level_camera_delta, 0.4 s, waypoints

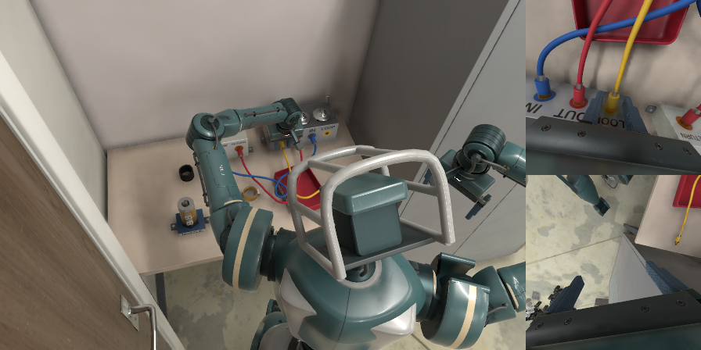R 444 790 519, 7 99 7, -64 -1 77, 110. L 74 1052 904, -5 98 20, -97 0 -23, 34. Base. Camera 1107, 1 81 59, 100 -1 0

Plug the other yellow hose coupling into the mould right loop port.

R500500500 L515457476500504500500 B500500500
